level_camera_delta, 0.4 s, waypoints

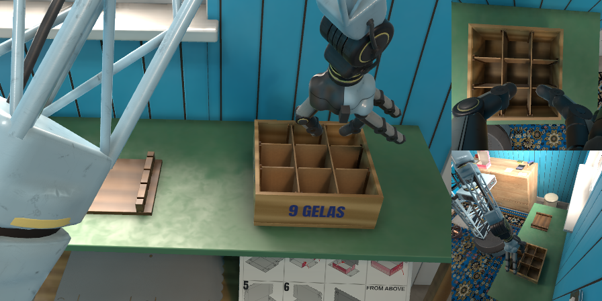R 214 578 766, 6 93 36, 100 -4 -6, 32, tips 0 -29 176, 30 126 156, 0 26 178, -30 126 156. Camera 773, 0 64 77, 100 0 0

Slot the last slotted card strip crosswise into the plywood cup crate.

R478462467499500501501t500499500i500500500m500500500r500502498
